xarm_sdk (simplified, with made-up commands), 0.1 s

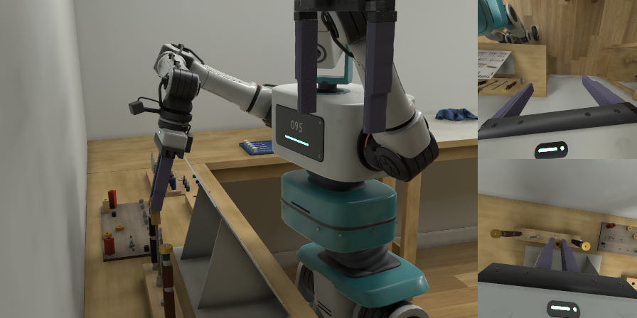R 461 -60 233, 26 -5 -96, -19 -98 0, 18. L 383 485 508, 0 0 -100, 0 100 0, 128. Base. Camera 770 1033 635, -41 -87 -27, -90 43 -2
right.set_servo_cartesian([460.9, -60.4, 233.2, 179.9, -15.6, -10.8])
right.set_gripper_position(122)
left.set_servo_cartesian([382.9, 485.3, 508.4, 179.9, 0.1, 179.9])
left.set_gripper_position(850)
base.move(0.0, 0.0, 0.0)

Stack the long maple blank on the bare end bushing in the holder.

right.set_servo_cartesian([460.8, -60.4, 190.2, 179.9, -15.6, -10.8])
right.set_gripper_position(0)
left.set_servo_cartesian([383.2, 485.3, 508.3, 179.9, 0.1, 179.9])
base.move(-0.1, 0.0, 0.0)
